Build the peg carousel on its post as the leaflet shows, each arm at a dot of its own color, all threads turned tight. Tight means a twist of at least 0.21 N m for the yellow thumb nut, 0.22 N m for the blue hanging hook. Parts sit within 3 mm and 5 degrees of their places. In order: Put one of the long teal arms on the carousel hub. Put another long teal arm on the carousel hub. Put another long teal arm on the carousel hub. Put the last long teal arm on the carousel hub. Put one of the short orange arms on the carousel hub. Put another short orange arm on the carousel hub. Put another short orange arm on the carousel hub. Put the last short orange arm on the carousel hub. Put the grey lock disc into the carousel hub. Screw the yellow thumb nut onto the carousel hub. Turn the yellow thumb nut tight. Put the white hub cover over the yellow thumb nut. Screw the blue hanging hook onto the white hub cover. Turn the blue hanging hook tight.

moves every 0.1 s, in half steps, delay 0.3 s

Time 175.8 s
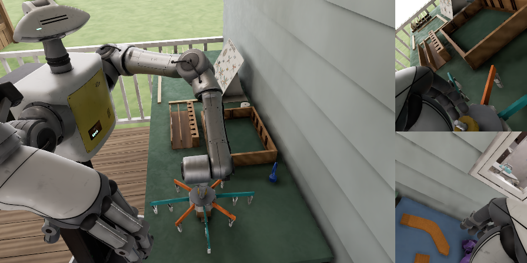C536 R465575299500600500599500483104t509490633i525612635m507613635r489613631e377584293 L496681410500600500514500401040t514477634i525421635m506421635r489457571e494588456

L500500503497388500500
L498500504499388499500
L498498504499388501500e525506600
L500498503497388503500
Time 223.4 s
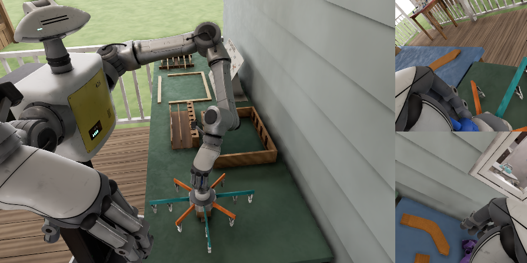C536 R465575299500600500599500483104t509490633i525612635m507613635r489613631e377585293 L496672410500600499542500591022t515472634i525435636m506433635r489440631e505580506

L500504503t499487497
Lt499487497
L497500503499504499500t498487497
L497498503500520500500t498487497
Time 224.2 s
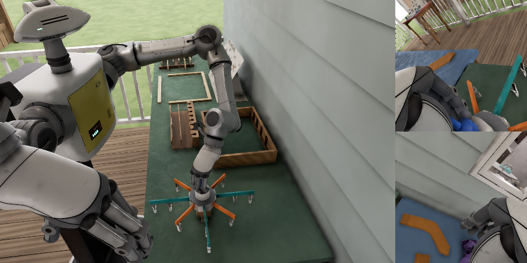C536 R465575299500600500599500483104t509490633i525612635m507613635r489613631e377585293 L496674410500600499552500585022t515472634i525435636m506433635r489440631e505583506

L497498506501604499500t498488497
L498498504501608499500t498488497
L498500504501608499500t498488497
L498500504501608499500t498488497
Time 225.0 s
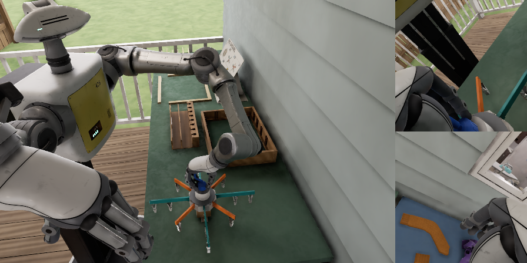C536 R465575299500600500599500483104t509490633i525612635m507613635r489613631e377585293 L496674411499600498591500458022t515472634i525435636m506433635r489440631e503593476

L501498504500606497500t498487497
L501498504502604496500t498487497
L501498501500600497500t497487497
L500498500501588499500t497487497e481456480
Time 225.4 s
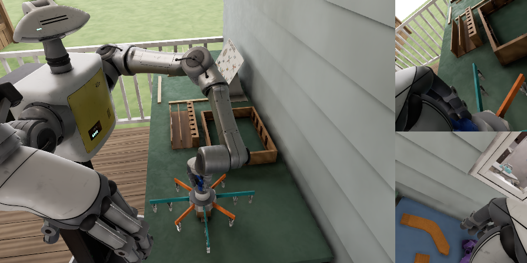C536 R465575299500600500599500483104t509490633i525612635m507613635r489613631e377584293 L497674411499600499532499405022t515472634i525435636m506434635r489440631e497587461

L500498503501572499500t497487497
L500498503501552499500t497487497
L499498501500534500500t497487497
L499498501499518499500t497487497
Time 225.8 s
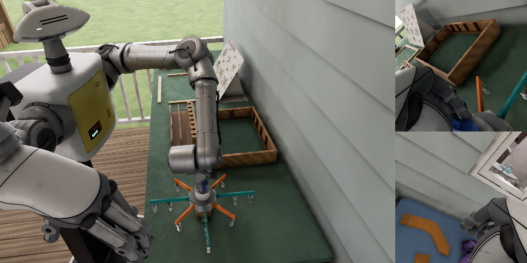C536 R465575299500600500599500483104t509490633i525612635m507613635r489613631e377584293 L497674411499600500462500407022t515472634i525435636m506434635r489440631e493577457

Lt497487497
L498498504500500500500t497487497
Lt497487497
Lt498491498i500505498m500502499
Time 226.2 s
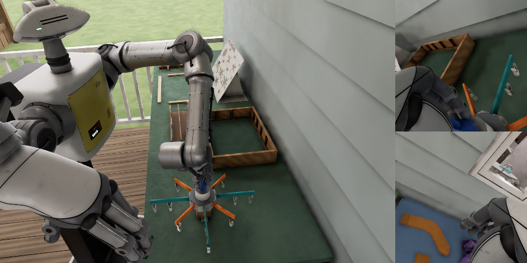C536 R465575299500600500599500483104t509490633i525612635m507613635r489613631e377584293 L497674411500600500442500418022t515472634i525435636m506434635r489440631e492573457

Lt499497500i500501500m500501500
Lt500501500i500499500m500499500
Lr500499500
Li500499500m500499500r500498500
Lt500501500i500499500m500498500r500498500
Lt500503500i500496500m500496500r500496500
Lt499506500i500492500m500492500r500491500
Lt499509499i500487499m500490500r500488500
Lt499509499i500487499m500489500r500484500
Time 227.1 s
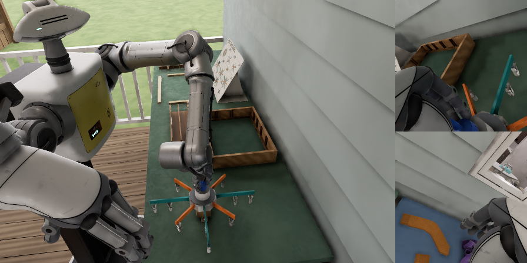C536 R465575299500600500599500483104t509490633i525612635m507613635r489613631e377584293 L497674411500600500443500418026t514475634i525434636m506432635r489438631e492573457

Lt499508500i500488500m500489500r500483500
Lt499508500i500489500m500489500r500485500
L499498501t499509500i500489500m500489500r500487500
Li500492500m500492500r500491500
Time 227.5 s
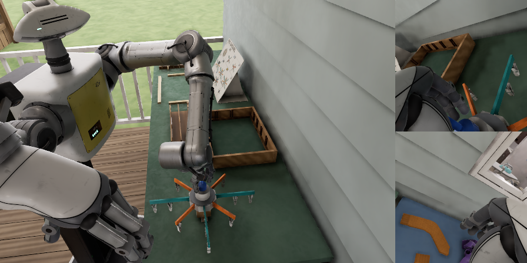C536 R465575299500600500599500483104t509490633i525612635m507613635r489613631e377584293 L497674411500600500443500418047t513484634i525421635m506421635r489425632e492573457

Lt500503500
Lt500499500
hold
hold
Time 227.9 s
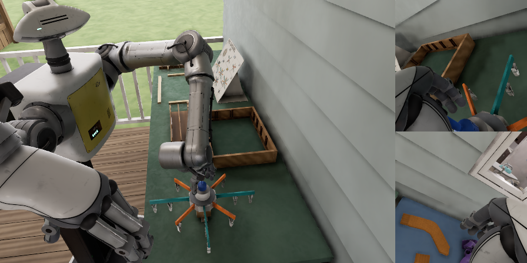C536 R465575299500600500599500483104t509490633i525612635m507613635r489613631e377584293 L497674411500600500443500418073t511495634i525406636m506406635r489405632e492573457

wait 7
L496490501
L493480498
L494470500
L497460503
L498454504
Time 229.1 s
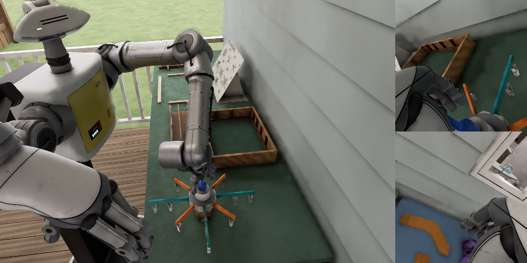C536 R465575299500600500599500483104t509490633i525612635m507613635r489613631e377584293 L497673410500600500443500418072t511493634i525405636m506405635r489405632e492572457

L497454506
L494460514
L494470525500498500500
L495484538500490500500
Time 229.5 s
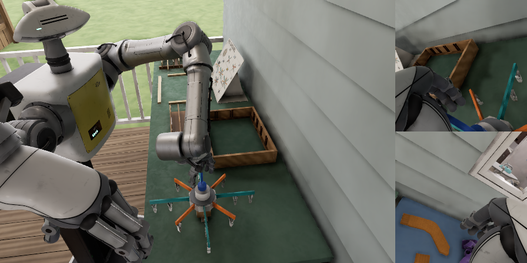C536 R465575299500600500599500483104t509490633i525612635m507613635r489613631e377584293 L496664410500600500443500418072t511493634i525405636m506405635r489405632e491567458

L498494548500482500500
L504500548500480500500
L511500544501480501500
L521500537501480501500
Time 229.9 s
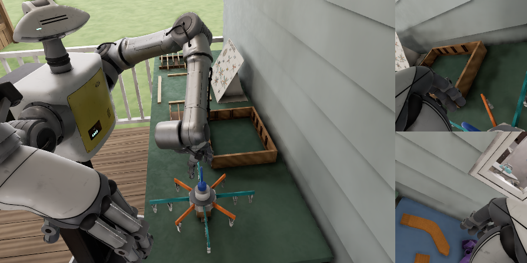C536 R465575299500600500599500483104t509490633i525612635m507613635r489613631e377584293 L496659416500600500447500415072t511493634i525405636m506405635r489405632e492562463

L527500529500480500500
L532498514500480500500
L534498498500480500500
L528498480500478500500t500498500
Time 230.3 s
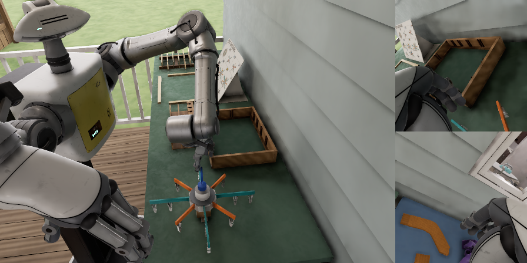C536 R465575299500600500599500483104t509490633i525612635m507613635r489613631e377584293 L499659425500600500461500408072t511493634i525405636m506405635r489405632e495562471

L517500468500478500500t500499500
L498500460500480500500
L480500461500480497500
L463500469500480497500
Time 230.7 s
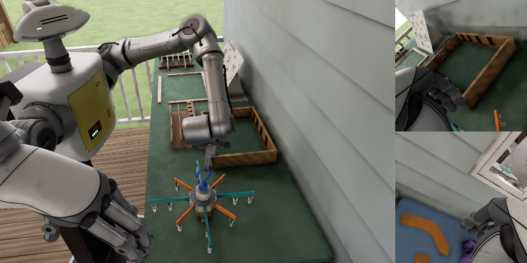C536 R465575299500600500599500483104t509490633i525612635m507613635r489613631e377585293 L506659423499600500476500403070t512492634i525405636m506405635r489405632e496565471

L450498481500480500500t499504500
L446498501500480500500e496502490
L448500518497480500500t499504500e501496504
L459498533499480501500
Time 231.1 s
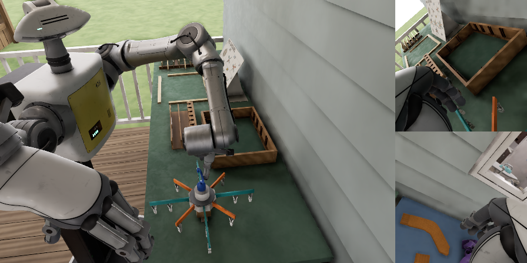C536 R465575299500600500599500483104t509490633i525612635m507613635r489613631e377585293 L501659415500600501491501400069t512490634i525405636m506405635r489405632e494569464

L470498541500480503500
L487498545501480501500
L506498544500480500500
L522498535500480500500t501496500
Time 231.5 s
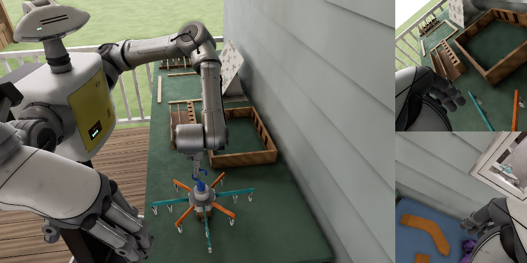C536 R465575299500600500599500483104t509490633i525612635m507613635r489613631e377584293 L491659420500600500509500400074t511496634i525405636m506405635r489405632e495568467

L535500522500480500500t501493501
L538500505500480500500t501492501
L536500488500478500500t501492501
L529502470500476500500t501497500
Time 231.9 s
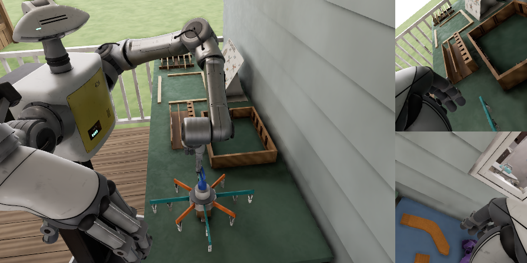C536 R465575299500600500599500483104t509490633i525612635m507613635r489613631e377584293 L493659426500600500522500402077t511498633i525405636m506405635r489405632e498568473

L514504457500478500500
L489500453500480500500t500503499
L467498459500480500500t499505500
L454496474499480499500t499506500
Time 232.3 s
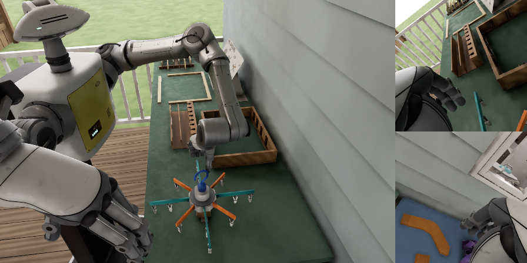C536 R465575299500600500599500483104t509490633i525612635m507613635r489613631e377584293 L500660422500600500537500407066t512488634i525405636m506405635r489405632e498572472

L449498490499480499500t499506500
L450498505497480500500
L454498518499480501500t500503499
L465498533499480501500e509492530
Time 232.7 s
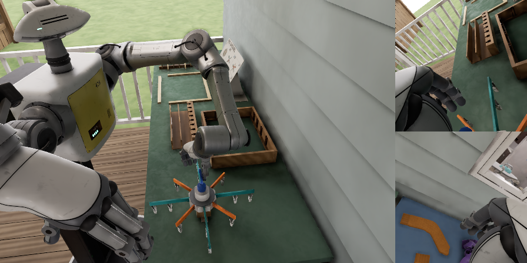C536 R465575299500600500599500483104t509490633i525612635m507613635r489613631e377585293 L493660414500600500552500414070t512491634i525405636m506405635r489405632e497575466

L479498542499480501500
L499496542500480500500t501497500
L516498537501480501500t501496501
L530500524501480501500
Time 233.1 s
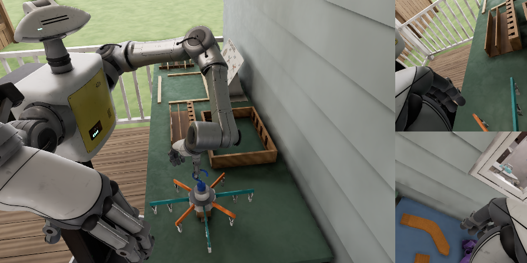C536 R465575299500600500599500483104t509490633i525612635m507613635r489613631e377585293 L485660418500600500565500424075t511497633i525405636m506405635r489405632e498574471

L541500508500480500500t501496501
L539500489500478500500
L531500471500478500500
L514500457499480499500
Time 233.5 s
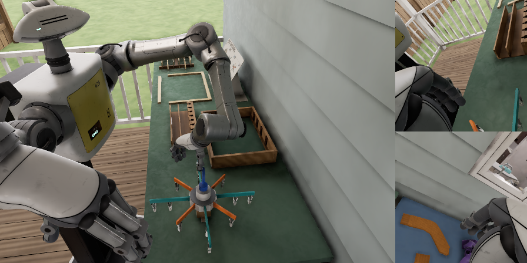C536 R465575299500600500599500483104t509490633i525612635m507613635r489613631e377584293 L490660424500600500577500436070t512491634i525405636m506405635r489405632e501574480

L499498452499480499500t500503499
L479498454499480499500t499504499
L466498464499480499500t499505499
L454498477499480499500
